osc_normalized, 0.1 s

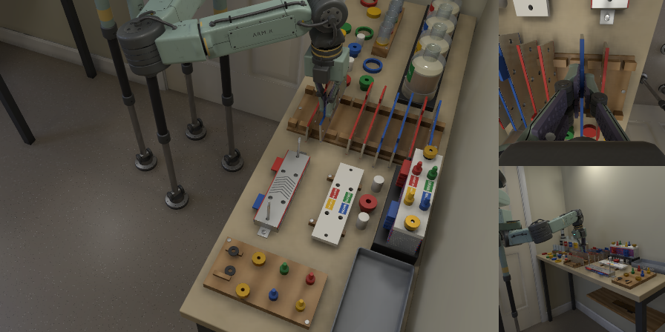R 679 2 113, 12 5 -99, -89 -44 -13, 4. Base. Camera 1169 -644 889, -48 40 -78, 65 76 -1

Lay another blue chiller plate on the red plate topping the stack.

[0.012, -0.071, 0.008, 0.049, -0.104, -0.001, 1.00, 0.000, 0.000, 0.000]
